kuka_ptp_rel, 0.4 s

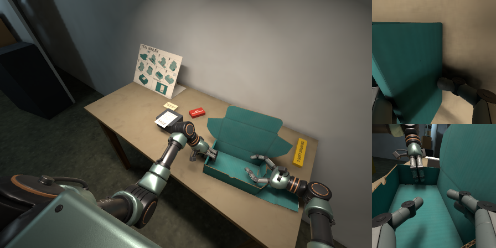R joints 20 6 63 86 -78 -17, 570 -69 73, 24 95 -20, 96 -20 20, 46, tips 0 -27 143, 12 30 145, -12 43 146. L joints 19 0 82 32 -88 -91, 558 110 19, 18 -53 -83, 11 85 -52, 10, tips 0 14 126, 12 -14 130, -12 -12 132. Torso joints 779. Base. Camera 122 34 693, 63 31 -71, 43 -90 0

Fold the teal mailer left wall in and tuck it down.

R: PTP_REL {A1 0.33, A2 -0.06, A3 -0.58, A4 -0.06, A5 0.00, A6 -0.16}
R: GRIP(63.1)
R: SET_thumb({thumb_x 0.0, thumb_y -6.2, thumb_z 1.4})
R: SET_index({index_x 0.0, index_y 4.4, index_z 0.8})
R: SET_middle({middle_x 0.0, middle_y 3.4, middle_z 0.5})
L: PTP_REL {A1 -6.36, A2 -0.08, A3 3.22, A4 1.49, A5 13.22, A6 -8.90}
L: GRIP(0.0)
